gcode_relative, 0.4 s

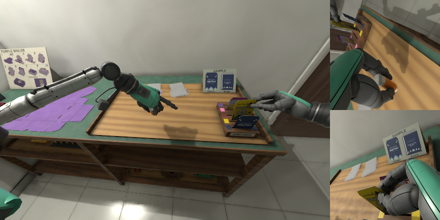R 607 -162 898, -11 93 -35, 99 13 3, 0, tips 15 41 122, 22 51 125, 7 52 124, -10 43 56, -22 42 51. L 515 212 869, 37 11 -92, 3 99 13, 12, tips 16 -32 124, 21 -59 127, 4 -58 126, -20 -138 105, -20 -37 55. Base. Head 18 29. Camera 190 28 1204, 69 27 -67, 30 -95 -7

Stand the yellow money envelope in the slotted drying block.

T1 G91 G1 X0.5 Y1.0 Z-6.0 A-0.5 B-0.1 C-0.5 S0.0
T1 M100 (thumb) -1.0 -1.1 1.0
T1 M100 (index) -1.0 0.4 0.0
T2 G91 G1 X0.0 Y0.0 Z0.0 A0.0 B0.0 C0.0 S0.0
